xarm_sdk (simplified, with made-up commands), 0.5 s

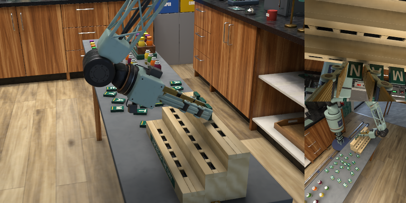R 660 -132 172, -88 0 -47, 0 -100 1, 40. Camera 1034 858 642, -20 -90 -39, -97 23 -2
arm.set_servo_cartesian([660.2, -131.9, 171.5, 179.3, 61.9, -0.6])
arm.set_gripper_position(193)

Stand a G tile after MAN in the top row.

arm.set_servo_cartesian([696.6, -149.7, 189.1, 172.9, 58.5, -5.3])
